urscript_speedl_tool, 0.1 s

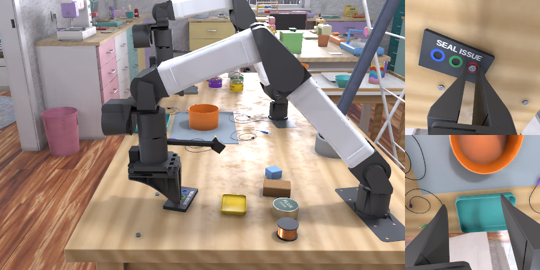R -72 330 1236, 4 100 -1, 10 -2 -99, 75. L -56 428 722, 1 100 0, -8 0 -100, 15. Camera 449, 0 37 93, 100 1 0

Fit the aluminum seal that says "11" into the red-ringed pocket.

speedl(in_tool([0.000, 0.000, 0.000, 0.00, 0.00, 0.00]), a=5) # right
rq_move(0) # right
speedl(in_tool([0.003, 0.000, -0.001, 0.00, 0.04, 0.00]), a=5) # left
rq_move(175) # left
